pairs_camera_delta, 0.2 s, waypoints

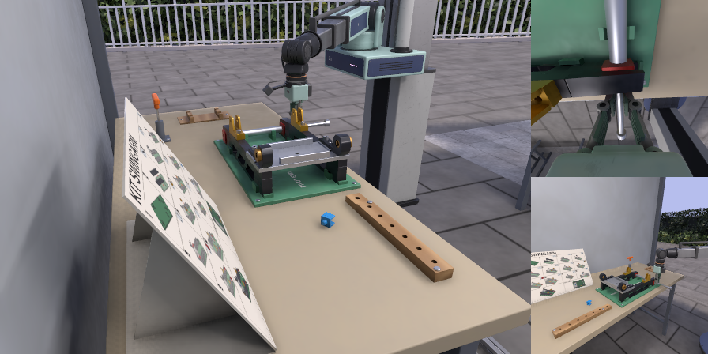R 97 -168 1275, 2 90 43, -31 -40 86, 11. Base. Camera 1237, -3 -90 -43

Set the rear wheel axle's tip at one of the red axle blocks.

grip=+25 | base forward=+0 left=+0 turn_left=+0.0
